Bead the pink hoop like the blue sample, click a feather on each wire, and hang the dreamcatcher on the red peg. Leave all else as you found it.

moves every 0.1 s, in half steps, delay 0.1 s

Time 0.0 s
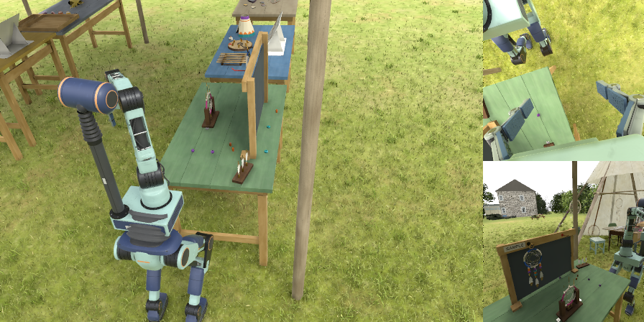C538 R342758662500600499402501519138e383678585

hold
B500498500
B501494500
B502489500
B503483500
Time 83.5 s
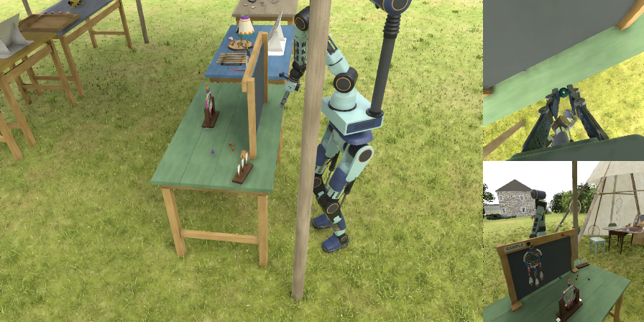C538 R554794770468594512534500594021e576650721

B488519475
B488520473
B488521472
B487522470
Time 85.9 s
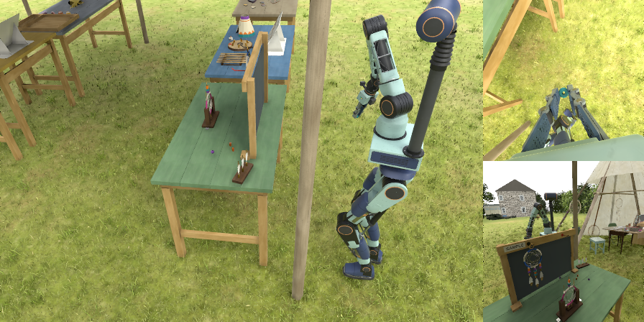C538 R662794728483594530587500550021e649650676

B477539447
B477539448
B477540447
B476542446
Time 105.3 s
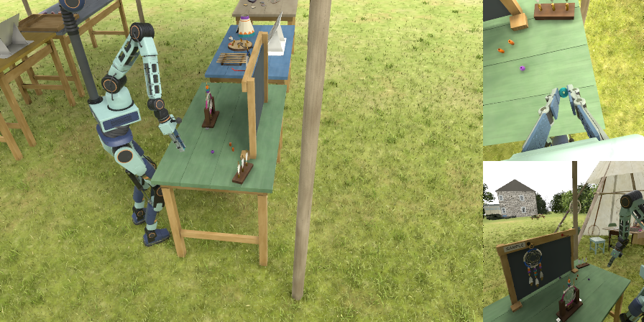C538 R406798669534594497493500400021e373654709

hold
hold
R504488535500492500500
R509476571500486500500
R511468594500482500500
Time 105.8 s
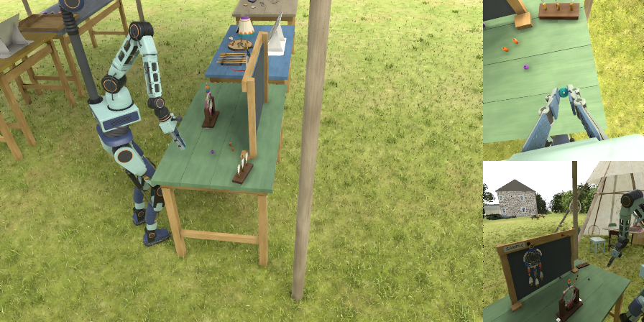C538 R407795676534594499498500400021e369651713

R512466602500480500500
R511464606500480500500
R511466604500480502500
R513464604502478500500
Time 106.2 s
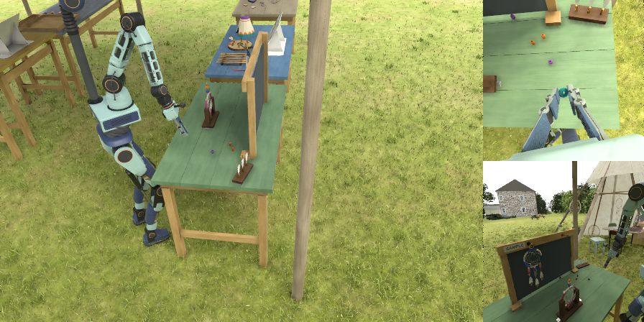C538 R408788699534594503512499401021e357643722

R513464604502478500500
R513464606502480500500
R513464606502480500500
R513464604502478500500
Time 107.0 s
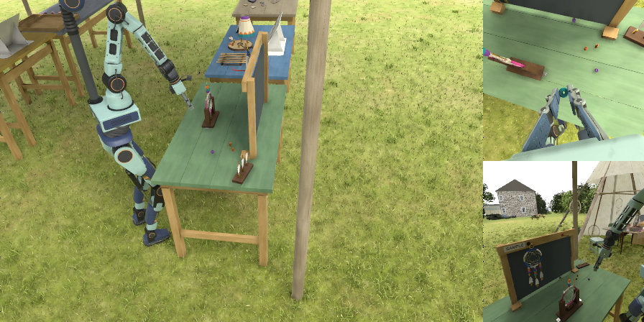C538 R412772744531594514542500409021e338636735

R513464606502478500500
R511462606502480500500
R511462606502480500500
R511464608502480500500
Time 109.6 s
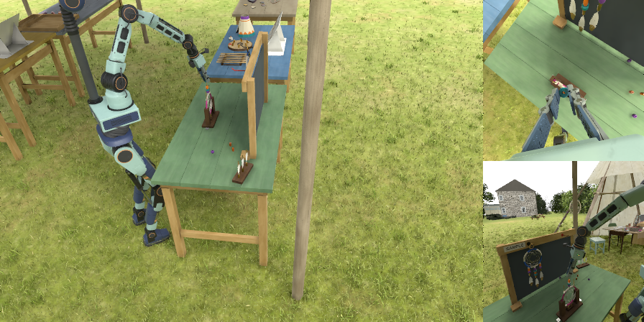C538 R431762798525594523567500426021e346646759

R500526500
R500522500
R500514500
hold
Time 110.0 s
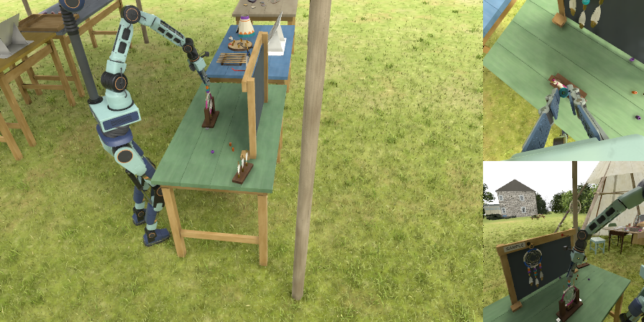C538 R431767798525594523568500426021e348647760

hold
hold
R500500500500502500510
R500500500500502500506
hold
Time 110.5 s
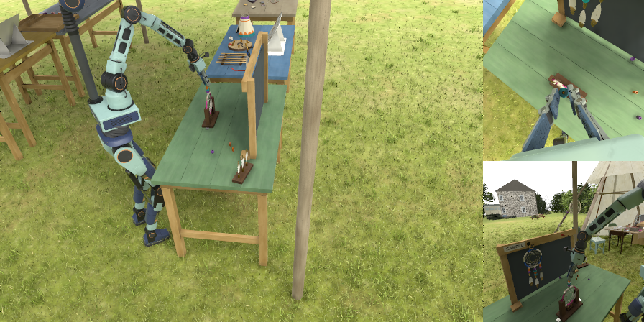C538 R431767798525594523567500426027e348647761

hold
hold
hold
R502478500
R502458498
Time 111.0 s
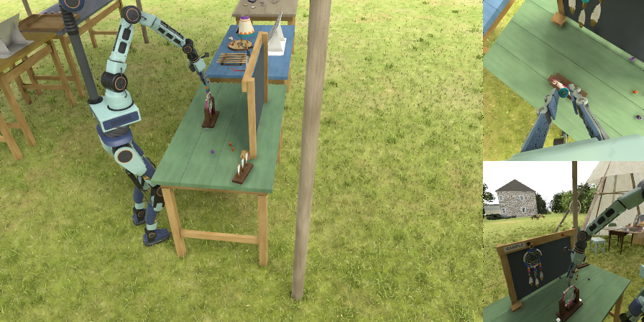C538 R431765798525594523567500426027e347647760

R505456490500498500500
R510468481500498500519
R520504458498498502500
R529538437498496504500
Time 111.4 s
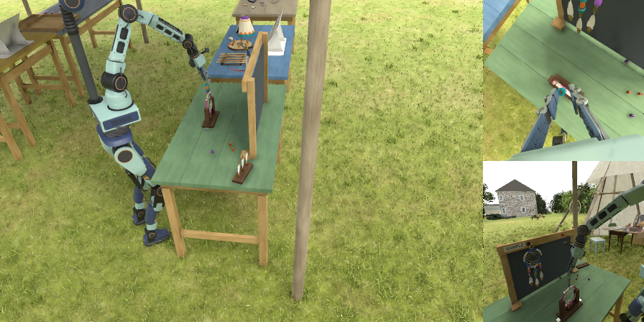C538 R434760793525594522568500427035e346645757

R534560425498494504500
R536564419496496504500
R536566419496496504500
R536566419496496504500
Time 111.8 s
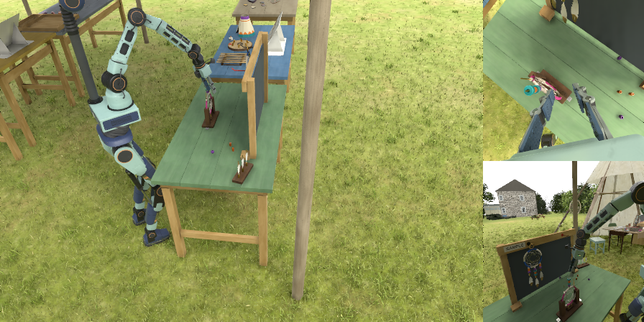C538 R441774777521596521571500429046e360651755

R537568417496496504500
R536566419496494504500
R536566419498494502500
R537566417498496502500
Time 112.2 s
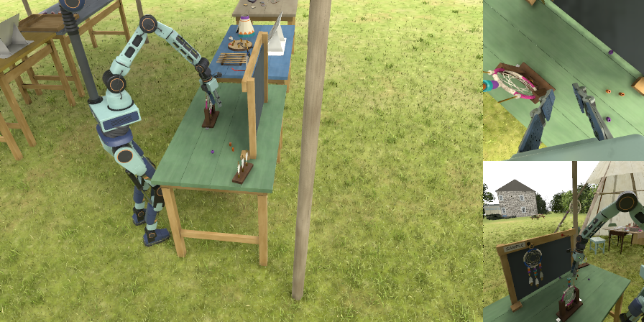C538 R450788759517597519574500432046e375660750

R536566419496496502500
R536568419496496504500
R536566421496496504500
R536566419496496502500
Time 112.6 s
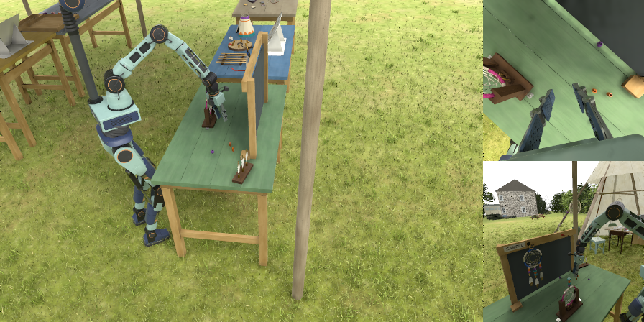C538 R458803742513598516576501435046e388672743

R537568417496494502500
R536564421496494502500
R531556433
R526546446498498500500
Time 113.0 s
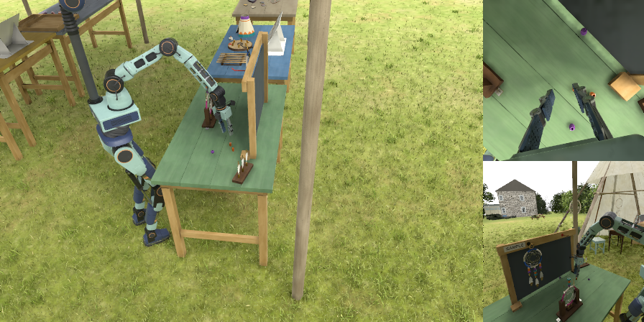C538 R466817725511598514578501438046e398687734

R515526469498498500500
R505510486
hold
R500500500
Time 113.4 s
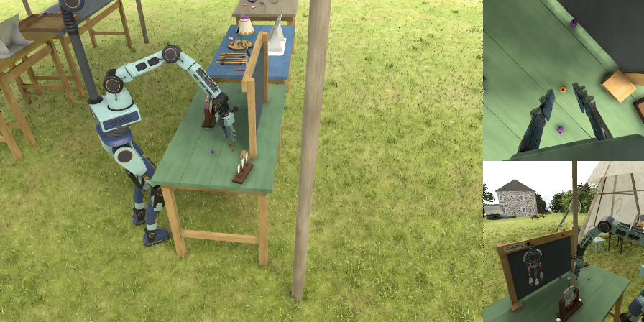C538 R468820721511598514579500439046e400691731

hold
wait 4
R498518502500500500485
R496536502
R498542502
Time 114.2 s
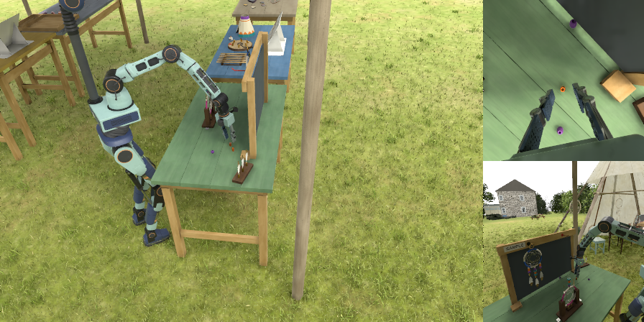C538 R468823721511598514579500439041e401693731

R500536502
R500526502
R500516500
R500508500
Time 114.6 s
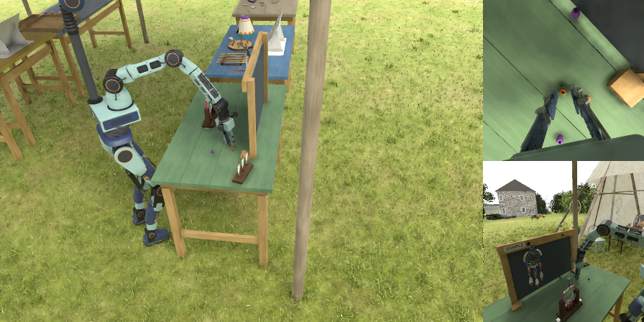C538 R467830721511598514579500439031e403698731

hold
hold
R500500500500500500479
hold
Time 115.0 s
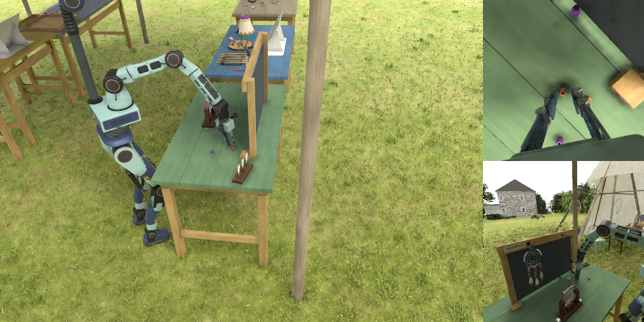C538 R467831721511598514579500439031e403698730

hold
hold
R500500502500500500494
hold
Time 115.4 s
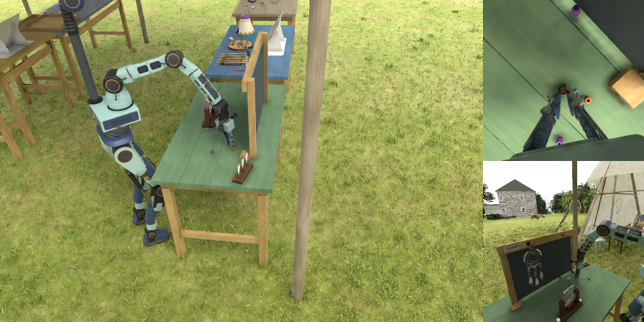C538 R467831721511598514579500439014e403698730

R500500500500500500494
hold
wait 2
R492470515
R482440534500498502500
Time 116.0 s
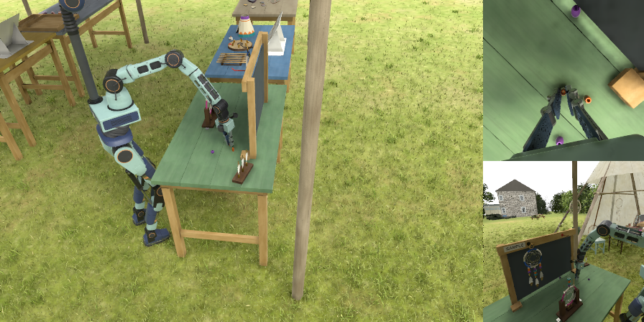C538 R467830721511598514579500439014e402695731

R473426551500496502500
R461426562500496502500
R459426568500496502500
R458424572500494502500
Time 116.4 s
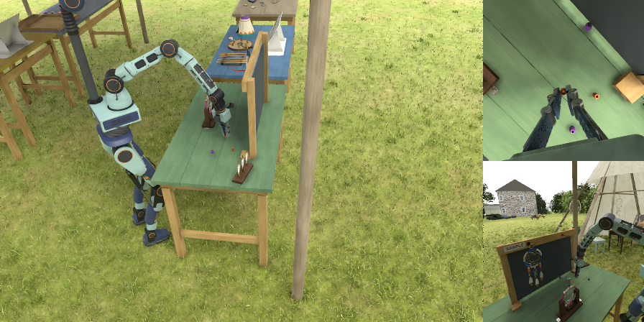C538 R460814733511598514580499440014e394679740

R459424570500494502500
R461424570500494502500
R460424572
R458424572500496502500
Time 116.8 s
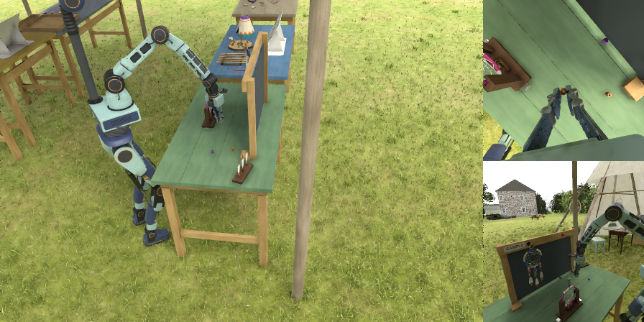C538 R451798748510598514582499443014e381665748

R459426570500494502500
R459424570502494502500
R461426570502496502500
R459428570500496502500
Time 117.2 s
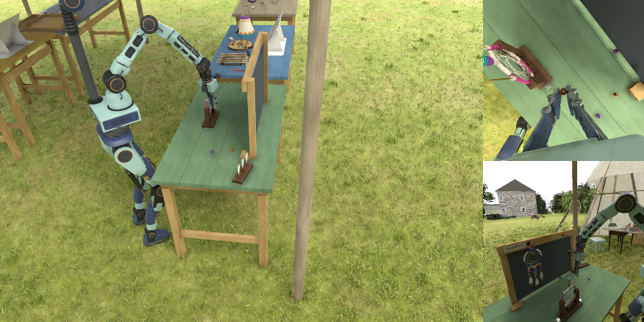C538 R442781763510598515584500446014e367655753

R456434574500494502500
R454446578500494502500
R453466584500496500500
R448484591500496500500
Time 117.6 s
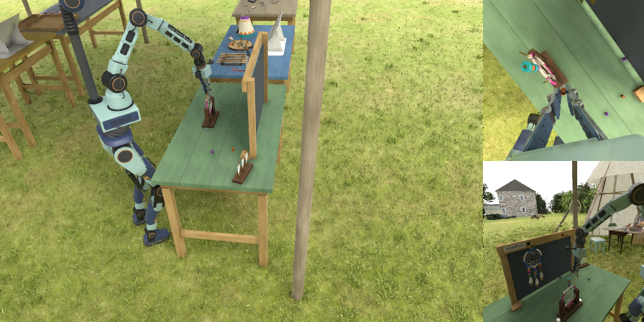C538 R432768779509598515586500449014e354648757

R446496593500494500500
R446500593502494502500
R454500580502496502500
R461500564
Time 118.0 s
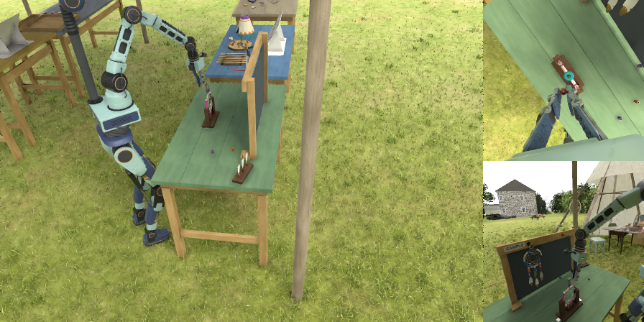C538 R420767798508599515588500452014e347648763

R478500538500498500500
R492500515
R500500504
R500500502502500500500
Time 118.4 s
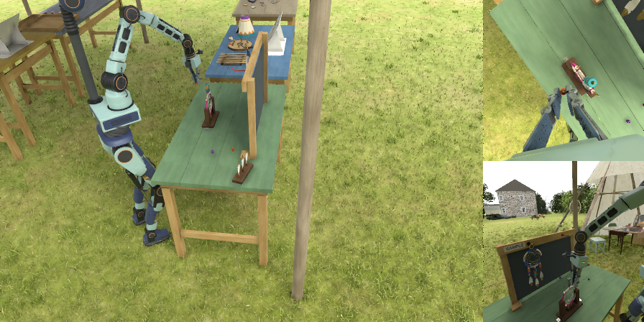C538 R416767805508599515589500453014e345648764

hold
hold
hold
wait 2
R524502504
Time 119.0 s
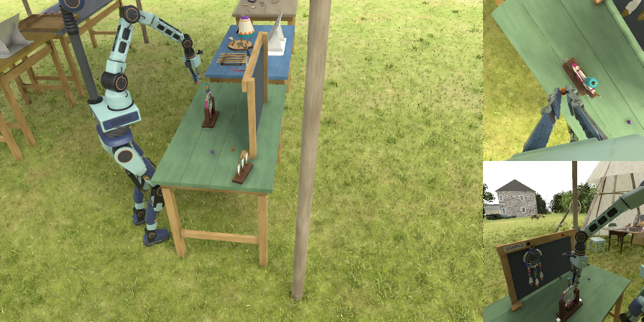C538 R416767805508598516589500453014e345648764

R545504509
R559506512
R561506512
R555508510
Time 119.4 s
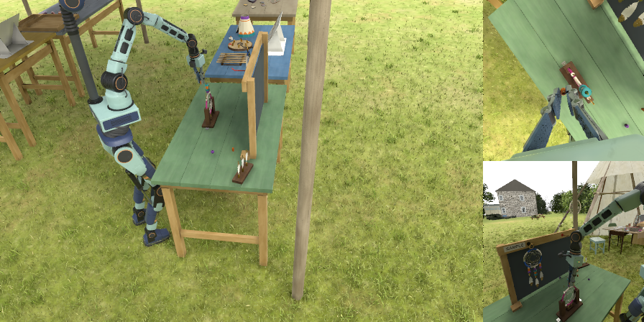C538 R425768807507599515589501454014e352654768

R543510508
R526512505
R508516503
R502524500
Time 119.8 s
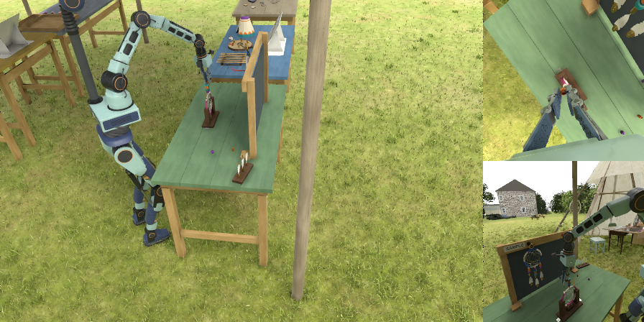C538 R433770809508599515589500453014e357658770

R500534500
R500544500
R500548500
R500542498
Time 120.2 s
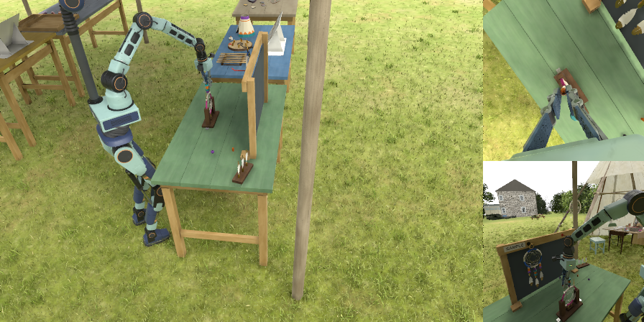C538 R433778809508599515589500454014e360661772

R500528500
R500516500
hold
hold
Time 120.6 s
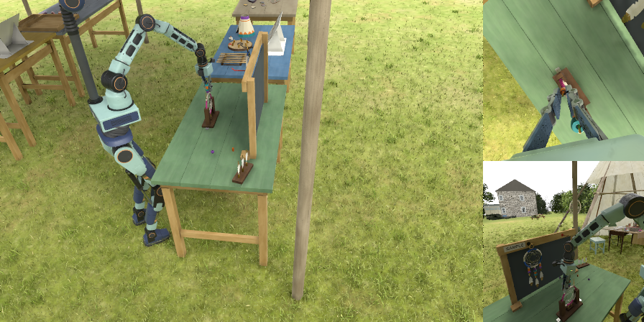C538 R433784809508598515589500454014e361663773

hold
R500498500500500500510
R500498500500500500505
hold
hold
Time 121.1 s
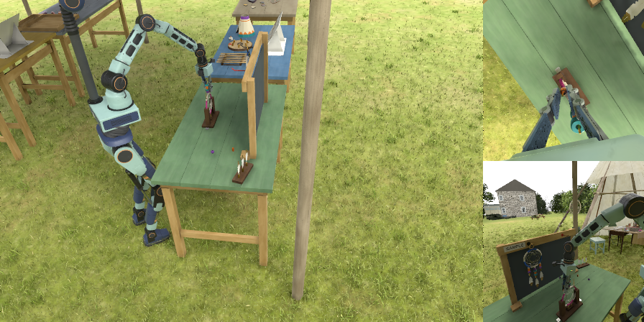C538 R433784809508598515589500454019e361663773

hold
hold
R502462500
R502424498
R505402490
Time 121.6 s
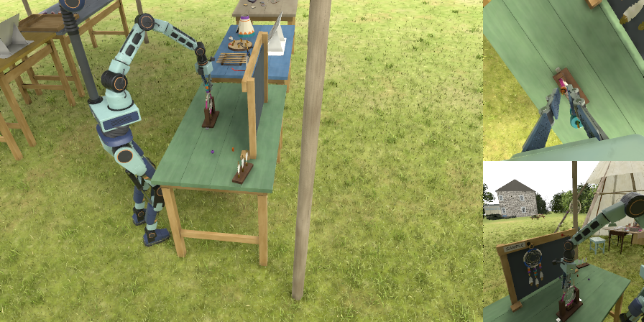C538 R433776809508598516589500453019e358659771

R510404477500500500527
R516406457
R522412440
R527432432
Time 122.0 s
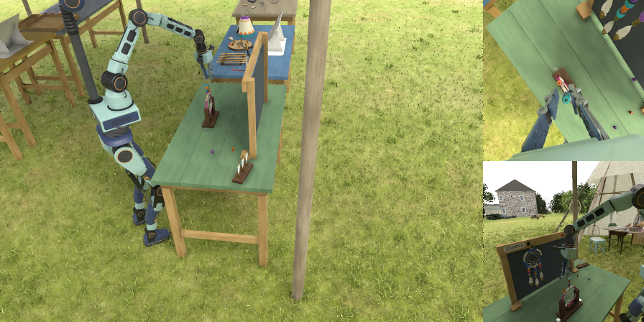C538 R436756800508598516588500453038e354652763

R527460428
R528502424
R530540421
R530562419
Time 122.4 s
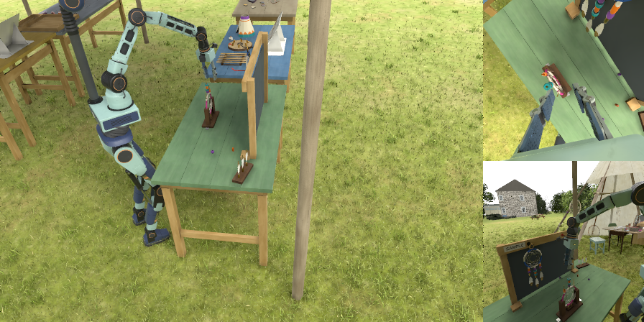C538 R442755785508598516588500453046e358651758

R531568417498500500500
R530566419
R531568417
R530568419
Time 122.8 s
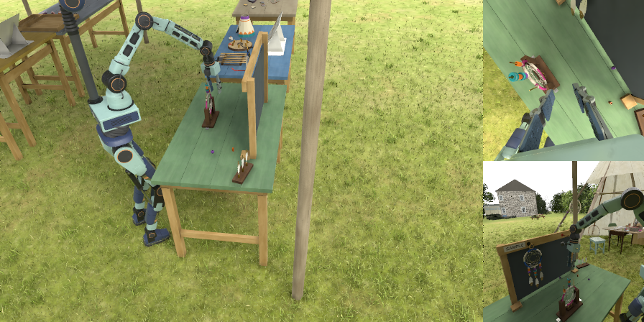C538 R449769767508599515589500454046e368656754

R531568417
R531568417
R528568418
R531568417
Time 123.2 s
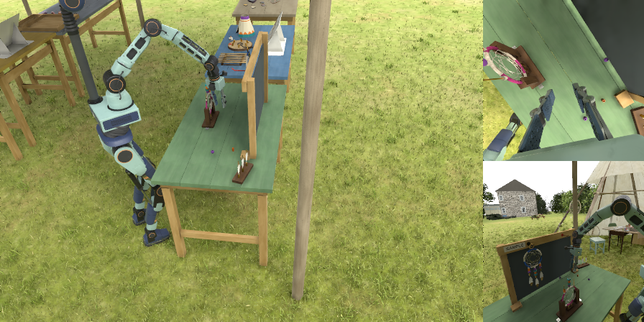C538 R456784750508599515589500454046e380664747

R530568419
R530566421
R531568417
R530566419
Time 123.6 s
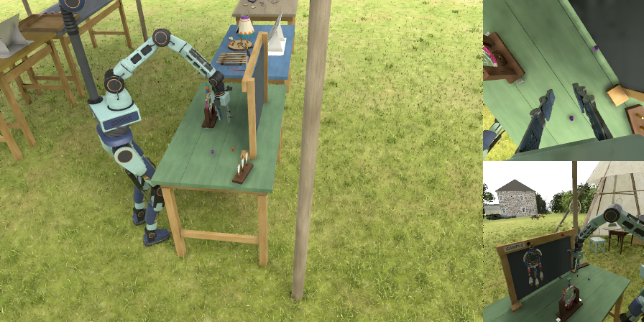C538 R462797734507599516589501454046e389672741

R528566418
R528568418
R530566421500502498500
R527556432
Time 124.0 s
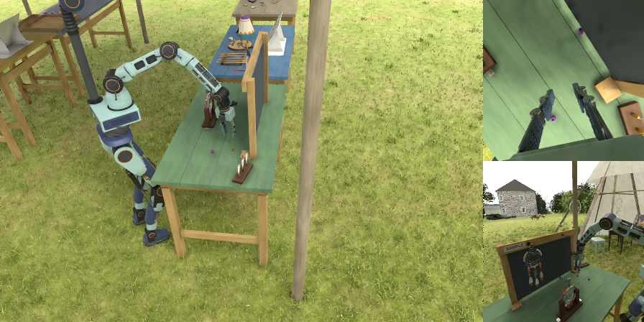C538 R470813715507598516589501454046e400690727

R520544446
R511526469
R505510486
hold
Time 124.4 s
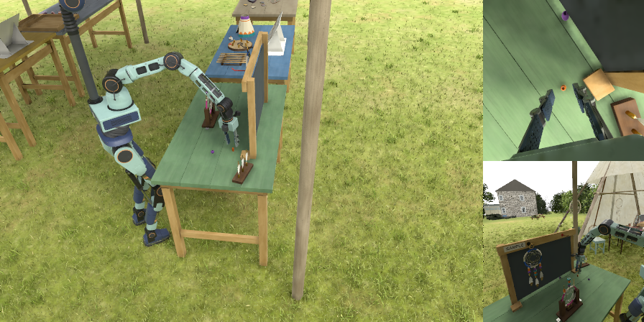C538 R472820707508598516588501453046e403697722

R502500500
R502500500
hold
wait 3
R498516504500500500485
